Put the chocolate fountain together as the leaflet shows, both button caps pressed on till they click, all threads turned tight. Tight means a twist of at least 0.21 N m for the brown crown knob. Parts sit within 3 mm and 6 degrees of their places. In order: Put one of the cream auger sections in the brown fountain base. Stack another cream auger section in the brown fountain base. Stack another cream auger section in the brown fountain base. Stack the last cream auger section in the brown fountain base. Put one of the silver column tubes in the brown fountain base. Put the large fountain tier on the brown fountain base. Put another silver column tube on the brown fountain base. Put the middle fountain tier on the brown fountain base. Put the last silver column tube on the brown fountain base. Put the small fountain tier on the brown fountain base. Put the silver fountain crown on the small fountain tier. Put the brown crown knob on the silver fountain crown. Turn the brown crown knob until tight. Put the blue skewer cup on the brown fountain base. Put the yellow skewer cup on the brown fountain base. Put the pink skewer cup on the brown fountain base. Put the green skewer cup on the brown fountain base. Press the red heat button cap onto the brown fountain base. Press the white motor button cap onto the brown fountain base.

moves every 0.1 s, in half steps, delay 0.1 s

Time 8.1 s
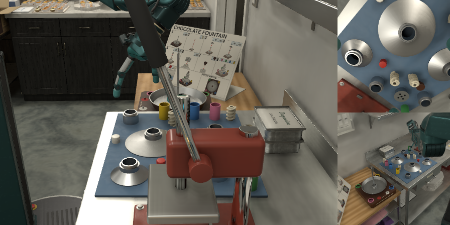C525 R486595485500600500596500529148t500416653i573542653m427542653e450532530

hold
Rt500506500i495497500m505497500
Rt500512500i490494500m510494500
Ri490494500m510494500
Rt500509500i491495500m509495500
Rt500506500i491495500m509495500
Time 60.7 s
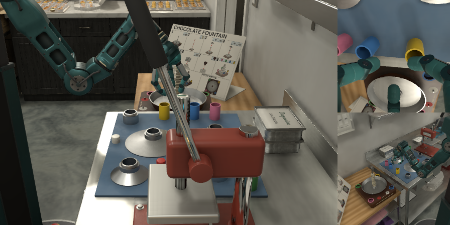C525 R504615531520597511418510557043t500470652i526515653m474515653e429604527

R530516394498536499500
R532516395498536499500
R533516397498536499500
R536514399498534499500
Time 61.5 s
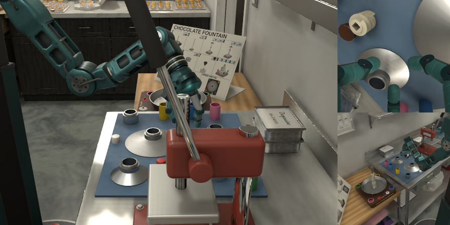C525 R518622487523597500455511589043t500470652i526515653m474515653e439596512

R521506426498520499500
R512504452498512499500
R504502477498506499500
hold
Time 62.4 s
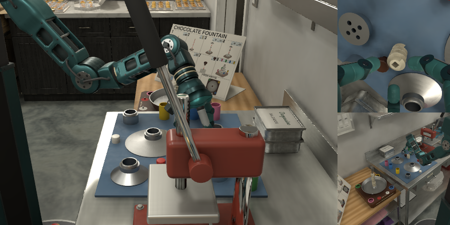C525 R522623473524597496467512594043t500470652i526515653m474515653e443593507

R503528503
R502538504
R502538501
R500532500
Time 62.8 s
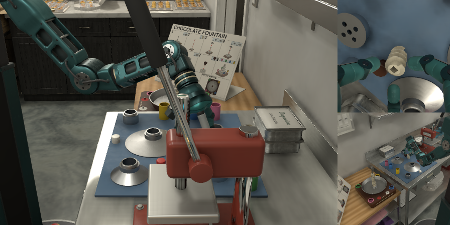C525 R522627473524597495467513594043t500470652i526515653m474515653e442594508

R500522500
R500510500
R500504500
hold
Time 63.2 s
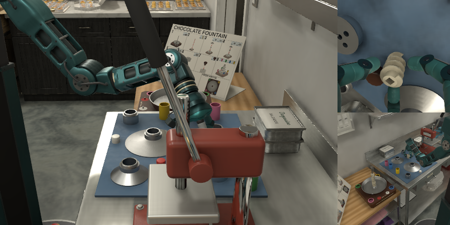C525 R522632474524597495467512594043t500470652i526515653m474515653e441595508

hold
Rt500504500i496497500m504497500
hold
Rt500504500i496497500m504497500
Rt500504500i495497500m505497500
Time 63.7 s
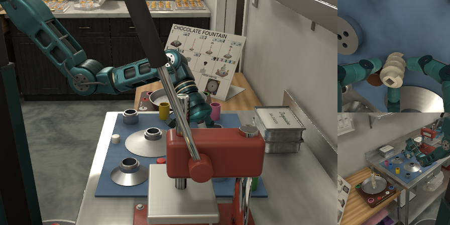C525 R522633473524597495467513594036t500474652i523513653m477513653e440595508

Rt500504500
Rt500504500i495497500m505497500
Rt500499500i495497500m501500500
Rt500501500i497499499m503498499
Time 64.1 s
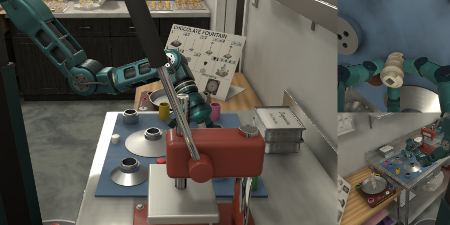C525 R522632473524597495467513594029t500477653i519511653m481511653e440595508

Rt500505498i494497497m507496497
Rt500508498i493496496m509495496
R499492502t500507497
R499478504500498500500m508495496
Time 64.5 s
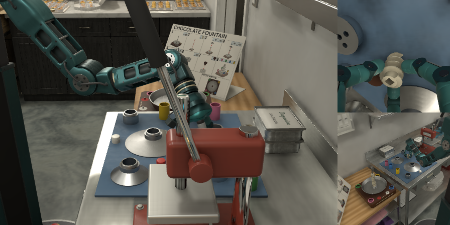C525 R522632474524597495467512594027t500477652i518510652m481511653e441595508

R496468523500492500500m508495496
R491464550500484500500m509494496
R486466578500478500500i493496496m509494496
R485466595500472500500m509494496
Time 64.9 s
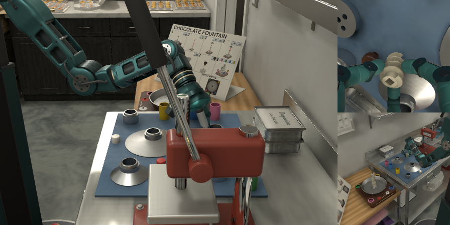C525 R521626480525597497460513591026t500477652i518510652m482511653e440596510

R484466605500470500500t500507497i491495496m510494495
R483464609500468500500t500508497i490494496m511493495
R483464609502466501500m511493495
R484464608500466503500m511493494
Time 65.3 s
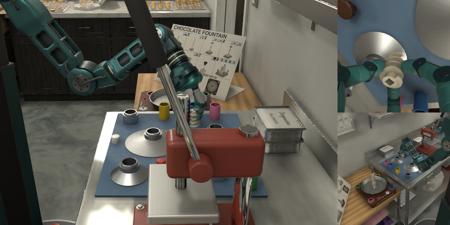C525 R517618506525597503439513578026t500478652i518510652m482511652e436599520

R485464606502466501500i491494495m511493494
R487464607500464500500
R487462607500462500500m510493495
R487460607502462501500m510493495
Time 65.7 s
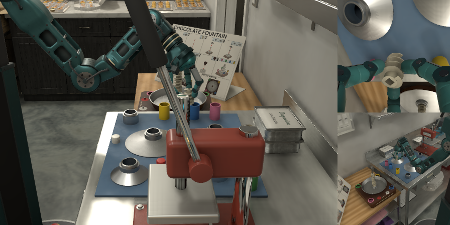C525 R514610528523597508421514560026t500478652i518510652m482511652e437599527

R487460607502464501500m510493495
R490460607502464501500m510492495
R490458607502462501500m510492495
R491456606500462500500m510492495
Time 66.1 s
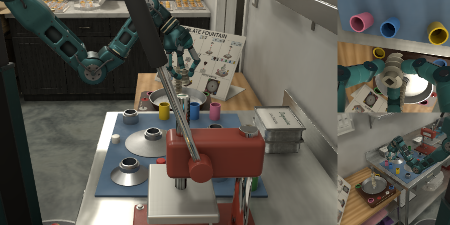C525 R512601551519597514408513537026t500478652i518510652m482511652e440595536

R491456606500462500500m510492495
R491456606502464501500m510492495
R494456605502464501500m510492495
R495458607503464500500m510492495
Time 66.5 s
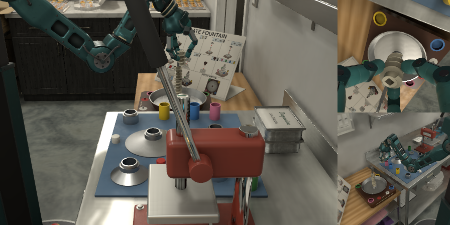C525 R510594570515597518402513514026t500478652i518510652m482511652e443590544

R495464607503466500500m510492495
R494470605502468501500m510492495
R494480590500474500500i491494496m510492495
R495490564501484498500i491494496m510492495
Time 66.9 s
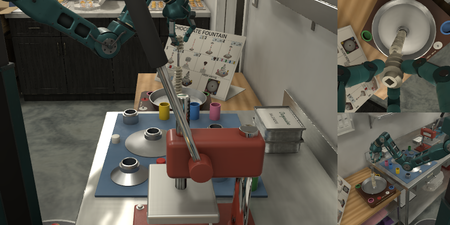C525 R509586593510597521401512490026t500478652i518510652m482511652e446582554

R497498537503492500500i491494496m510492495
R498498514503496500500i491494495m510492495
Ri491494495m510492495
Ri491494495m509492495
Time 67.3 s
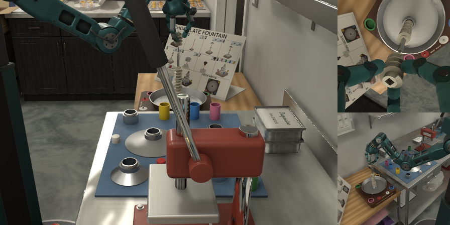C525 R508586599509597523402512484026t500478652i518510652m482511652e446579559

Ri491494496m509491495
R501502498498500499500i491494496m509491495
R503504497496500499500i491494496m509491495
R500508497496498499500i491494496m509491495
R500512497i491494496m509491495
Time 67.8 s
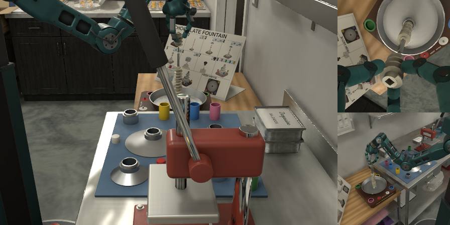C525 R508586599509597522402513484026t500478652i518510652m482511652e446579559

R500516500i491494496m509491495
R500516500i491494495m509491495
R500516500i491494495m509491495
R500518500i491494495m509491495
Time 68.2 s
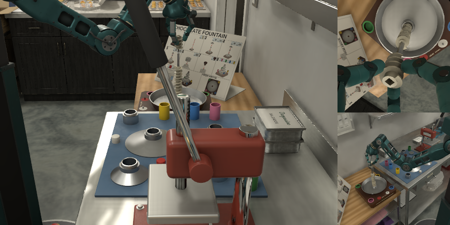C525 R508590599509597521402513483026t500478652i518510652m482511652e445581558

R500518500t500509497i492494496m509491495
R498518499i492494496m509491495
R498516499i492494496m509491495
R500516500i492494496m509491495
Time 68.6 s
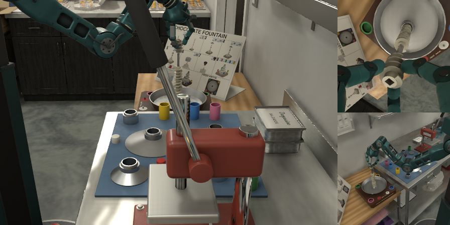C525 R508593599509597521402513483026t500478652i518510652m482511652e444583557

R500512500i492494496m509491495
Ri492494496m509491495
Rt500509496i492494496m509491495
Ri492494496m509491495
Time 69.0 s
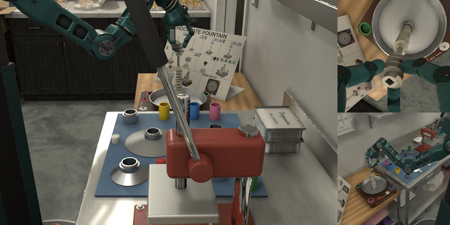C525 R508595599509597521402513483026t500478652i518510652m482511652e443584557

Ri492494496m509491495
R500508500t500508497i492494496m509491495
R500526500i492494496m509491495
R498540499i492494496m509491495
